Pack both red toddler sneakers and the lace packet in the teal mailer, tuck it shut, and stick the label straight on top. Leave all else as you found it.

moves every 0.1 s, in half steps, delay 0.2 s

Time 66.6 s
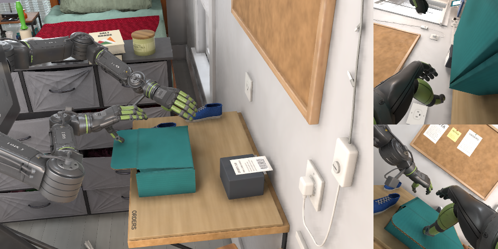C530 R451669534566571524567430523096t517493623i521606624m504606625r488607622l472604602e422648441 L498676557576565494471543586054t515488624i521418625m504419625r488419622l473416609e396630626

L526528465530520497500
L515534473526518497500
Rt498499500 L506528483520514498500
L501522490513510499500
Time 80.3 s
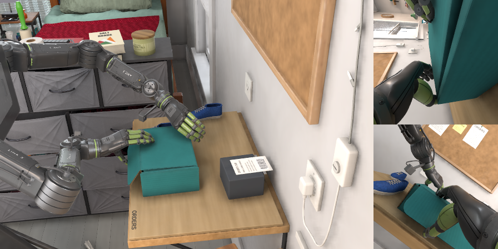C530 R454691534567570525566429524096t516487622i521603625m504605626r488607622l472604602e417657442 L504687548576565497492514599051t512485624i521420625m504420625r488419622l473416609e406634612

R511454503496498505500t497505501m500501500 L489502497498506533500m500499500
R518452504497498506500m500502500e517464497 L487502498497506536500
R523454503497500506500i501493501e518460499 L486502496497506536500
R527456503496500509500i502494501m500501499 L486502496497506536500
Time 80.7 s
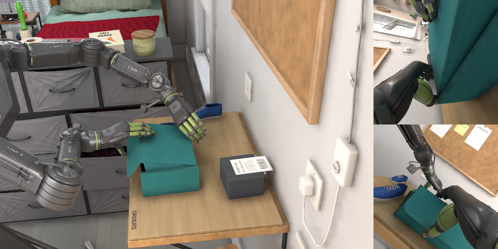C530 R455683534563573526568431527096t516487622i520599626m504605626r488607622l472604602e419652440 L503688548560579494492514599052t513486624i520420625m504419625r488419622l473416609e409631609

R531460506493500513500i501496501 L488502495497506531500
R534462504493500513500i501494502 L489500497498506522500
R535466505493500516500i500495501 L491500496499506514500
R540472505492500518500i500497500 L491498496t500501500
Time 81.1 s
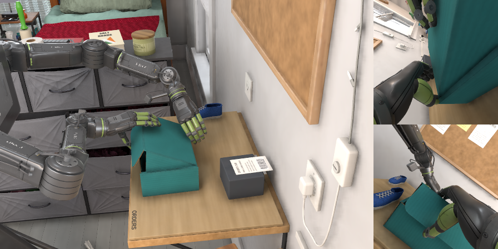C530 R460675535558578524573438529096t515488622i521597627m504606625r488607622l472604602e423645440 L501689548540591491491514599052t515486624i520420625m504419625r488419622l473416609e413629601

R541482507489500522500i500500499e516454512
R536498507490500526500i500504499 Li502498500
R532506507490500526500i500506498
R522506506491500521500i500508497
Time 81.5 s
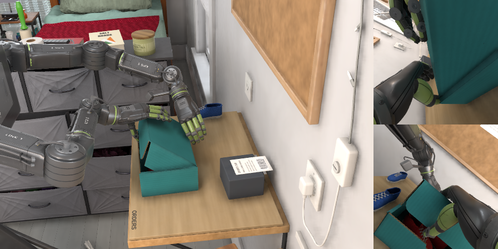C530 R468671537546587518581451533096t514489622i521594628m504606625r488607622l472604602e425636441 L501689548535593490491514599053t515487624i520420625m504419625r488419622l473416609e414630597

R513502502495500512500i501509497 Li502499500
R504500500498500505500t500502501i501510497
Rt501502500
Ri500505498 Li502499500
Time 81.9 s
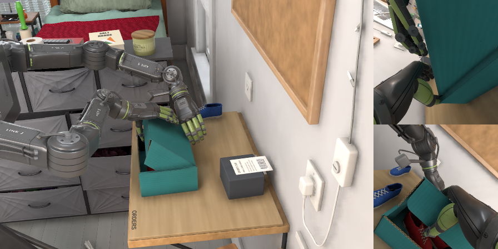C530 R472673537534593514586464535096t513490622i521598627m504606625r488607622l472604602e427632444 L501689548535593490492514599053t515487624i520419625m504419625r488419622l473416609e414630598

hold
Rt501502501
Li502498501
hold
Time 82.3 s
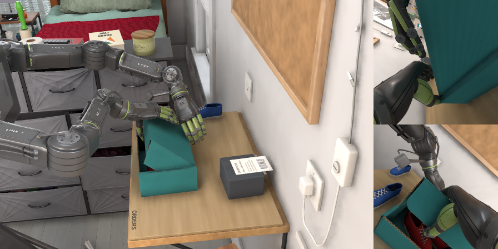C530 R472673537533593514587464535096t514490622i521602625m504606625r488607622l472604602e427632444 L501689548535593490492514599053t515487624i521419625m504419625r488419622l473416609e414630598

Rt501503501
hold
hold
Rt501503501 Li501500499
hold
hold
Rt501503501 Li501500500
hold
hold
Li501499500
Rt501504501
hold
Rt501503500
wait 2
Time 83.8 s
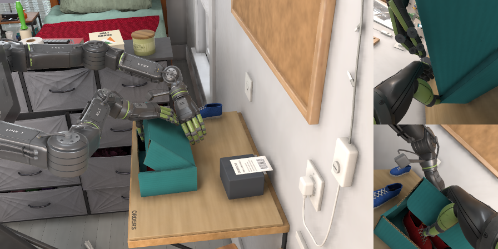C530 R472673537533593514587464535096t515490623i521601626m504606625r488607622l472604602e427632444 L501689548535593490492514599053t515487624i521419625m504419625r488419622l473416609e414630598

hold
Li501499501
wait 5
Rt500501500 Li501500499
hold
hold
Rt499502501
hold
hold
hold
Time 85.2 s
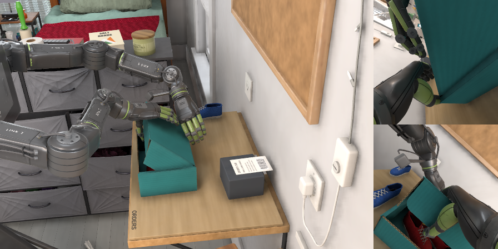C530 R472673538533593514587464535096t515489622i521601626m504606625r488607622l472604602e427632444 L501689548535593490492514599053t515487624i521419625m504419625r488419622l473416609e414630598

hold
Li500499500
hold
hold
hold
Rt500502500
Li501498501
hold
hold
Li502500500
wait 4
Li501500499
Rt500501501
hold
hold
Rt501503500
hold
hold
Li501499501
hold
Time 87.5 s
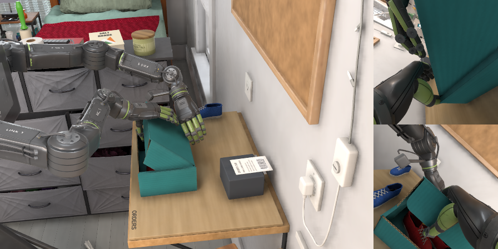C530 R472673537533593514587464535096t516490622i521602625m504606625r488607622l472604602e427632445 L501689548535593490492514599053t515487624i521419625m504419625r488419622l473416609e414630598

hold
Rt499501501
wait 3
Li500500499
hold
hold
Li501499500
hold
Li501499501
hold
Rt499508503i500499500m500496500r500496500l501498502
R491498496502498496500t500507502i500497500m500494500r500495500l501497502 L495496498501500502500
R483498494502498492500t500505501m500494500 L496496500500500504500
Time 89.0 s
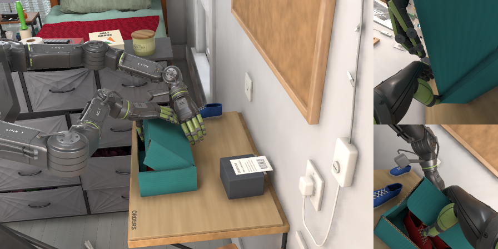C530 R472673537533593514587464535096t515490623i521602625m504606625r488607622l472604602e427632445 L500689548535593490492514599053t515487624i521419625m504419625r488419622l473416609e414630598

R476500490503500489500t500501500i500502499m500496500r500496500l500496502 L495496503500500504500
R472502491503500489500t500505501i500503499m500499500r500495500l500496502 L495494503498498505500i501500500
R478506494500500500500t499513503i500499500m500498501e499500494 L495494503498498505500
R488512500494500517500t499518503i500496501m500497501 L495494503500498504500
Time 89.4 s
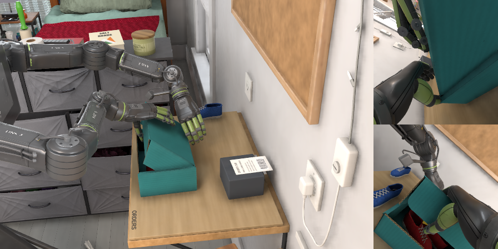C530 R469673537538591516584459535090t516493624i521597627m504599625r488601622l472601604e426634443 L500689548533594490491514599054t515487624i521418626m504419625r488419622l473416609e415629597

R498514501490500526500t499514502i500494502 L498494504500498504500i499500499
R499518503487500530500t499511501i500491502m500496500 L498494504500498504500
R500514500488500527500t499502500i500496501m500499500 L498496504498498505500i499500500
R497510499491500521500t499496499i501500500m500503500 L498496504498498505500
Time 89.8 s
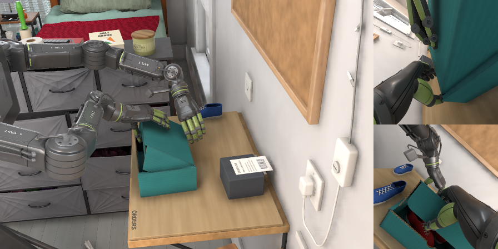C530 R466675536530594513587467536079t515503626i521598627m504597626r488597622l472598606e427632443 L500688549529595490489514598054t515487624i522419626m504419625r488419622l473416609e415629596

R496508500495500512500t498496499i501503499
R497506499i501499500 L497498499501500502500
Rt498501500i501500500
hold
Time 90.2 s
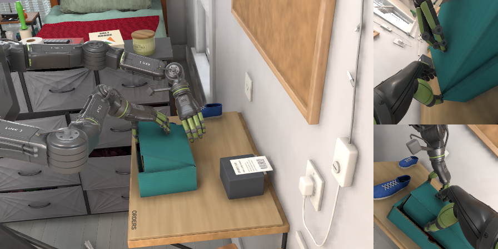C530 R465677536518598508591481537085t515498625i521598627m504598626r488597622l472598606e428630445 L499688550526596489487514598054t515487624i521418625m504419625r488419622l473416609e415629595

Rt498503501i501501500
hold
hold
hold
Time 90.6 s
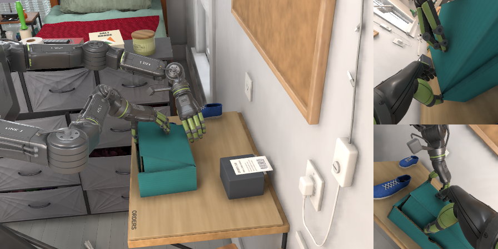C530 R465677536517598508591481537088t515495625i521598627m504599626r488597622l472598606e428630446 L499688550526596490487514598054t515487624i521418625m504419625r488419622l473416609e416629595

Rt501507501i500499500m500499500
R497500499t501508501
R492502498498498504500t500509501i500498500m500498500
R484502495497496506500t500510501i500498501
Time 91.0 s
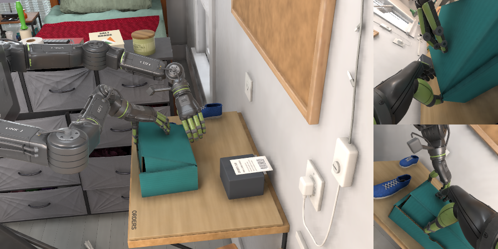C530 R465677536517598507591481537089t515495625i521600626m504599626r488597622l472598606e428630446 L499688550526596490487514598054t515487624i521419625m504419625r488419622l473416609e416629595

R477502497495496512500t500510501i500497501m500497500r500499500
R477504497493496516500t500510501i500495501m500496500l500499500e503486505
R483508498489498522500t500509501i500494502m500495501
R490508499488500527500t500508500i500493501m500494500r500502500l500502499
